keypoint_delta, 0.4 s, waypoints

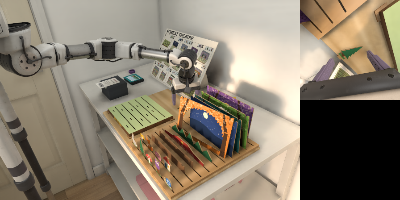R 115 550 916, -2 98 21, -99 1 -16, 95. Base. Camera 591, -5 50 86, 100 9 0

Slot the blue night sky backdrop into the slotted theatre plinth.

R473497495548481457555506557 B500500500
